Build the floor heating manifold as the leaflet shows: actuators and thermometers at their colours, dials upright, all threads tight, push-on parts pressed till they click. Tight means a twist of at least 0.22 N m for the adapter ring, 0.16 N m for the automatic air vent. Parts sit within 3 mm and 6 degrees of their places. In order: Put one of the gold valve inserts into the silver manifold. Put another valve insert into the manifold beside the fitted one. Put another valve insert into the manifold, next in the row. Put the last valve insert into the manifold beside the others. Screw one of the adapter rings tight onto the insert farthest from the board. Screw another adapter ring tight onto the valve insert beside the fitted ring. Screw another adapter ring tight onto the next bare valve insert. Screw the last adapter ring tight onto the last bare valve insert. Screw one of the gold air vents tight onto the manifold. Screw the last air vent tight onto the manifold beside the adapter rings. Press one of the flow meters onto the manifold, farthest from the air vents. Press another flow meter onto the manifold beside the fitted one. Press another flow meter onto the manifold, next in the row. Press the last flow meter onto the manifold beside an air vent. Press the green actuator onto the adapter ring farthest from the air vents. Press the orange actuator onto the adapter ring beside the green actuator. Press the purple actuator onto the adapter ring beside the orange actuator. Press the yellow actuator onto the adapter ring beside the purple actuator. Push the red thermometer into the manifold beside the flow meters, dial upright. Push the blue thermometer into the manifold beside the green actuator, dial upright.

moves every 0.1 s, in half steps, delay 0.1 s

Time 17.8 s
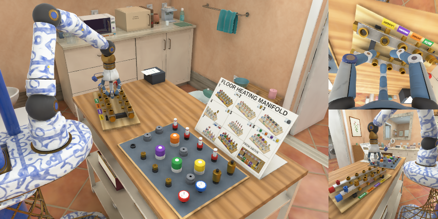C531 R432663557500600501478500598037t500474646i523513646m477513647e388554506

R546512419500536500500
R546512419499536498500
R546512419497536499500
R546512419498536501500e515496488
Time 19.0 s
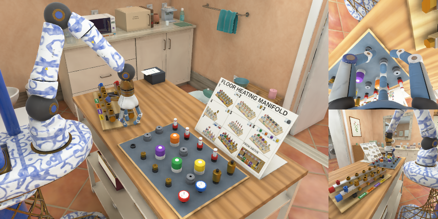C531 R461672501499600501558500581037t500474646i523513646m477513647e403551496

R546512417499536498500e543514505
R546514419498536501500
R545516419498536501500
R543518422499532498500
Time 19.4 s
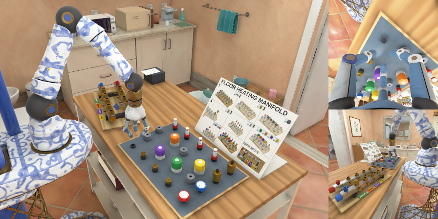C531 R471675484499600500578500563037t500474646i523513646m477513647e413554496

R539522428499524498500
R531530446500514500500
R520530467
R509518484
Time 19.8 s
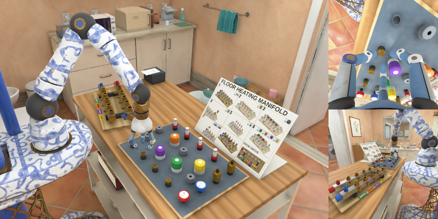C531 R478680470499600501586500550037t500474646i523513646m477513647e425559494

hold
R500500500499500498500
hold
R498502501
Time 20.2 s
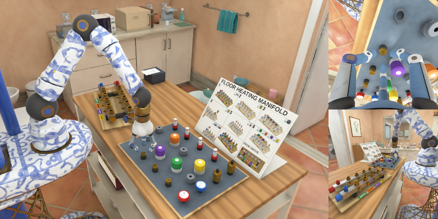C531 R478682469500600500586500550037t500474646i523513646m477513647e428561493

R496508501
R494516500
R496524500
R498528501
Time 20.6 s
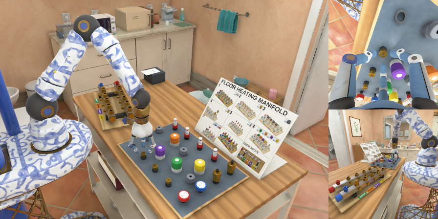C531 R478684469500600500586500551037t500474646i523513646m477513647e428561494

R498526501
R500520500
R500512500e505508507
hold
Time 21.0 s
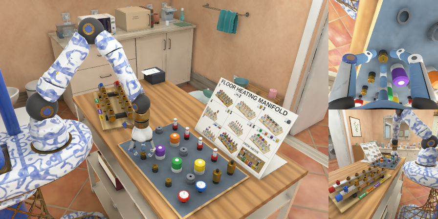C531 R478690469500600500586500551037t500474646i523513646m477513647e432564494

hold
Rt500502500i498499500m503498500
Rt500504500i496498500m504497500
Rt500504500m504497500
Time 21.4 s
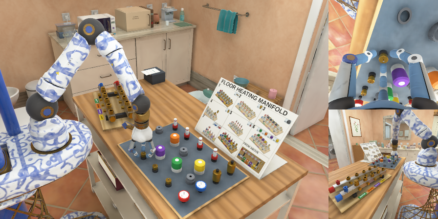C531 R478690469500600500586500551035t500475646i522513646m478513647e432565494

Rt500504500i496498500m505497500
Rt500504500i496498500m505497500
Rt500504500i496498500m505497500
Rt500504500i496498500m505497499
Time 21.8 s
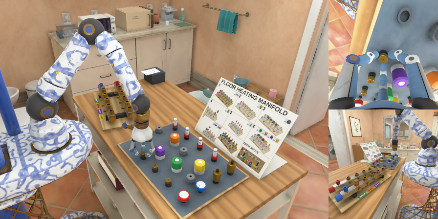C531 R478690469500600500586500551023t500480646i517510646m484509647e432565494

Rt500504500i496498500m501500499
Rt500501500i499499500m502499499
Rt500504498i494496497m508496497
Rt500507496i490494494m512493494
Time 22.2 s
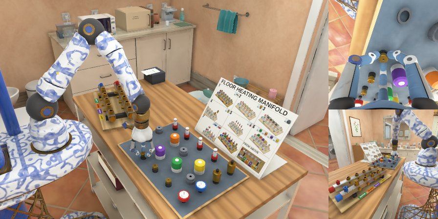C531 R478690469500600500586500551020t500482647i516509647m484509647e432565494

hold
Ri491495495
hold
Rm510494495
hold
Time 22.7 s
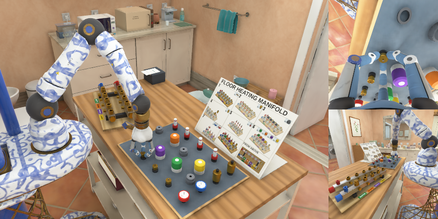C531 R478690469500600500586500551018t500483646i515509646m486508647e432565494

hold
R498482501
R498466501500498500500
R495452508500490500500
R490444519500482500500
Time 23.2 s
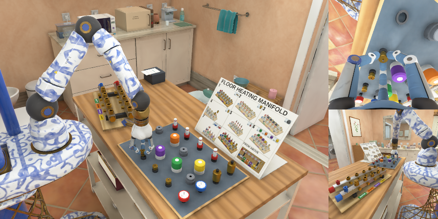C531 R477685469500600500586500552018t500482646i515508646m486508647e429563494

R479446536498474501500t500508497i489495495m512493494
R468452552498468501500t500509496i488494494m514493493
R461462568500464500500t500510495i487494493m514492492e437472502
R459470573500464500500
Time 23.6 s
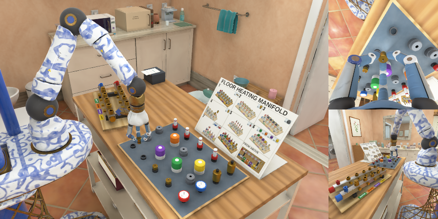C531 R472674478500600500573500568018t500483646i515509646m486508646e417555493

R457480578500462500500
R455486579501462502500t500508497i490494495m512493494
R454488581501464502500t500506498i492495496m510495495
R455490581500464500500
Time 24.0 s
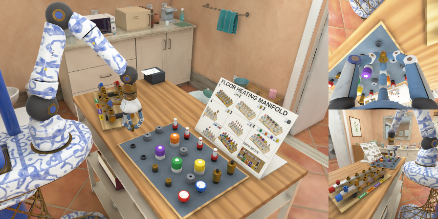C531 R463670495500600500552500586018t500483646i515509646m486508646e406551493

R453492580500464500500i491496496
R453492580501464502500t500507497e471498509
R455492579501462502500
R455494581501462502500
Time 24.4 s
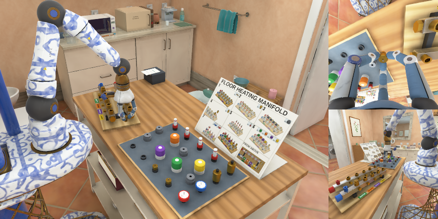C531 R454668512500600499527501596018t500482646i515509646m486508646e399549493

R455494581503464501500
R455492579502464499500t500508496i490495495m511494494
R453492580500462500500t500507497m510494495
R454492581501462502500i491496496
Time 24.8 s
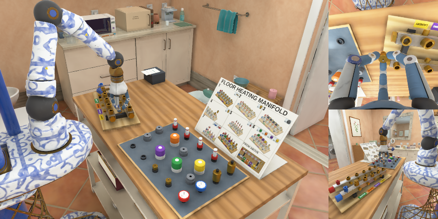C531 R445667530501600499500501600018t500483646i515509646m486508646e394550496

R455494581503464501500e482510526
R455494579503464501500
R455492579502464499500
R455492579500462500500
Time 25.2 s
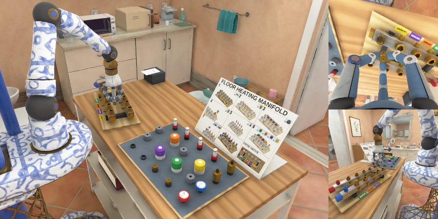C531 R435666547500600499473501596018t500483646i515509646m486508647e391552501

R455492579501462502500
R455494579503464501500
R455494579503464501500t500508496i490495495m511494494
R455494579503464501500t500509496i489494494m513493493e486526537
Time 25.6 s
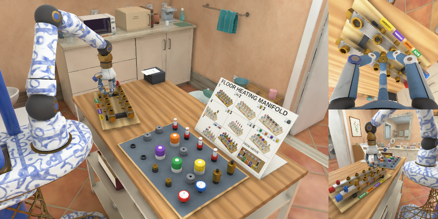C531 R426664565500600499447501585018t500483646i515509646m486508647e388556508

R457498578502466499500t500510495i487493493m514492492
R459506573502472499500t500508497i489494495m512493494
R468516557501484502500t500507497i491495496m510494495
R478522538t500508497i489495495m512493494
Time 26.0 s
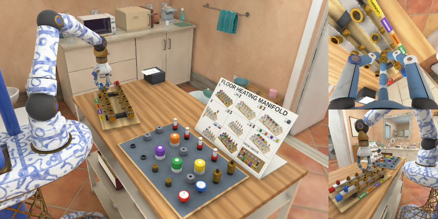C531 R417665581501600499430501571018t500483646i515509646m486508647e386562516

R489516517t500509496i488494494m513492493
R497506503502500499500t500508496i489494495m512493494
Rt500506497i492495496m510495495
hold
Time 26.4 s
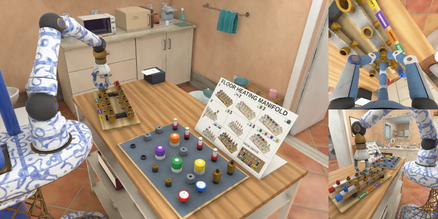C531 R415668584500600499429501570018t500483646i515509646m486508647e385565520

hold
Rt500507497i491496496
R500498500
R502498499
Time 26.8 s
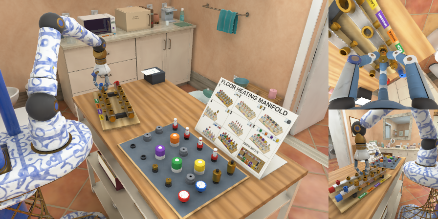C531 R415668584500600500429500570018t500482646i515509646m486508647e385565520

hold
hold
hold
R501508502498500501500
R501516502496500501500
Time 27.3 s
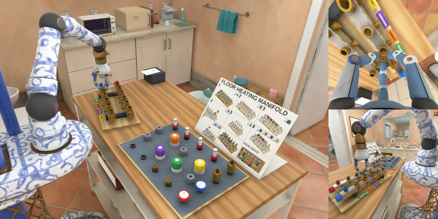C531 R415668584500600500429500570018t500482646i515509646m486508647e385565520

R501524502
R500526500
R501524497
R502518499
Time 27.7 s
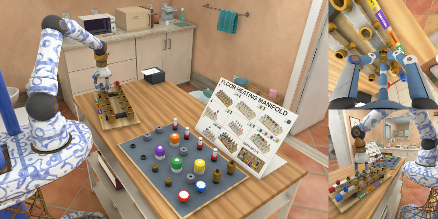C531 R415673585500600498429501570018t500482646i515509646m486508647e386568523

R500510500
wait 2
Rt500504499i495498498m505497498
Rt500499500i499500500m501500500
Ri501500500m499500500
Rt500498500i502501500m499501500
Rt500498500i502501500m498501500
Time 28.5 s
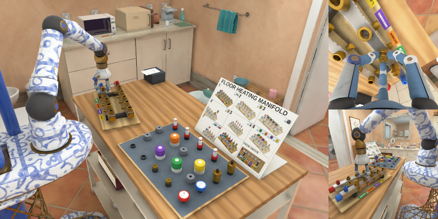C531 R415675585500600498429501570021t500481646i516509646m484508647e386568523

Rt500497500i502502500m498502500
Rt500494500i506503500m492505499
Rm493504499
Rm495503500
Ri502501500
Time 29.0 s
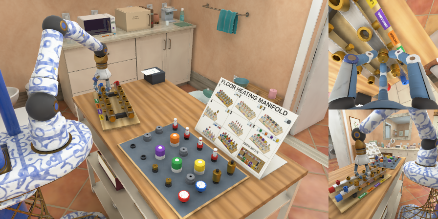C531 R415675585500600498429501570033t500475646i521512646m479512646e386568523

hold
hold
R501478497
R505460492500502500500
R517462470500508500500
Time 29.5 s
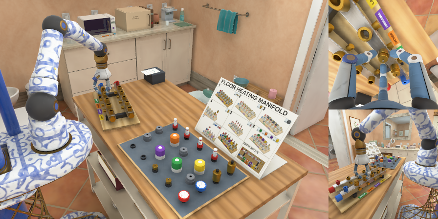C531 R415673585500600498429501570037t500474646i523513646m477513647e386568523

R530476448500516500500e501470468
R542488429500522500500
R549496415499526498500
R554502411499528498500
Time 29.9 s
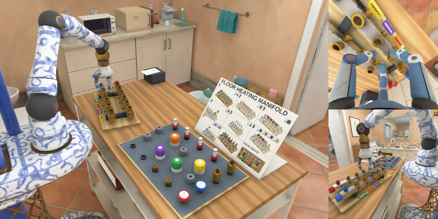C531 R421668575500600499437501577037t500474646i523513646m477513647e387561515

R554504411498528501500
R554506409498530501500
R554508409499530498500e512482470
R554506409499528498500
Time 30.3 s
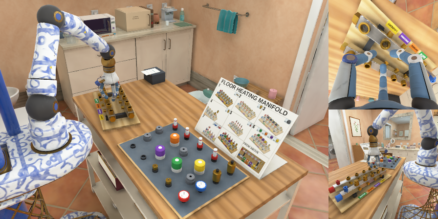C531 R432669555499600499455500589037t500474646i523513646m477513647e391555507

R554506409497528499500
R554506409497528499500
R554506411498528501500
R554508409500528500500
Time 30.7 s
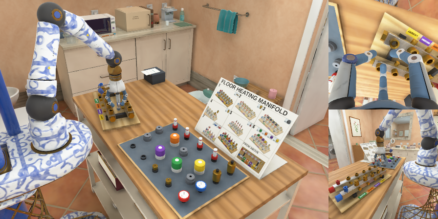C531 R443670535500600499474501597037t500474646i523513646m477513647e395552500

R554508409499528498500e522496485
R554506409499530498500e522500490
R554506411497530499500
R556508411497528499500
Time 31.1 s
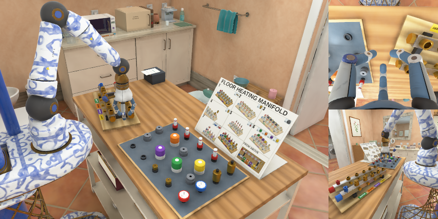C531 R454672516500600500495500600037t500474646i523513646m477513647e401551496

R554508409500528500500
R554506409500528500500
R554506409499528498500
R554508411499528498500
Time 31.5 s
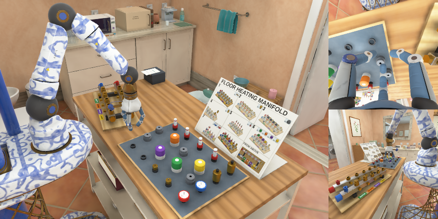C531 R465673496499600500516500599037t500474646i523513646m477513647e409552493

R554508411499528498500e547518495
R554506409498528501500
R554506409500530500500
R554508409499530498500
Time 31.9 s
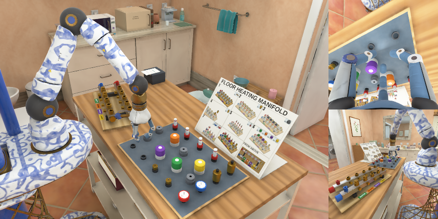C531 R476675477499600500536500593037t500474646i523513646m477513647e420555491

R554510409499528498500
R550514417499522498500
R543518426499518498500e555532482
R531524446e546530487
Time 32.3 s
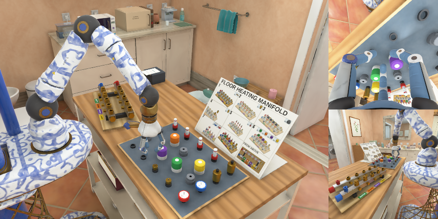C531 R487677458500600500554500584037t500474646i523513646m477513647e432561486

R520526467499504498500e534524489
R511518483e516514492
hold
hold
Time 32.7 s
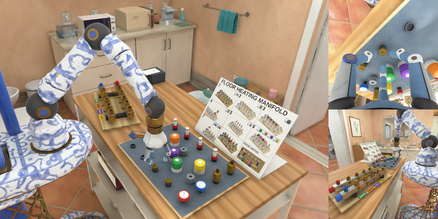C531 R492682449500600500558500581037t500474646i523513646m477513647e440566483

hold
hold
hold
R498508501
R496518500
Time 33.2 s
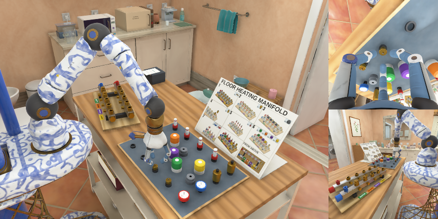C531 R492682449500600500558500581037t500474646i523513646m477513647e440566483

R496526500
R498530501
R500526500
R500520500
